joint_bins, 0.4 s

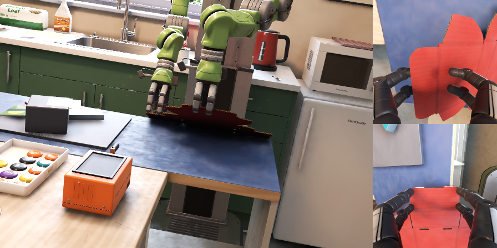R joints -5 -51 64 79 156 78 -17, 443 -176 29, 45 0 -89, -89 -1 -45, 84, tips 18 -50 147, 18 51 146, -18 53 147, -18 -54 147. L joints -20 46 21 24 33 -107 55, 656 -10 114, 6 0 -100, -100 -1 -6, 47, tips 18 31 130, 18 -32 130, -18 -32 131, -18 32 130. Torso joints 813. Base. Camera 1889 55 452, -95 -8 -29, -13 98 14

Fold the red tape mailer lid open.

130 154 143 94 111 181 104 141 128 128 128 128 128 128 128 128 128 128 128 128 124 78 191 147 151 83 155 97 128 128 128 128 128 128 128 128 128 128 128 128 128 128 128 128
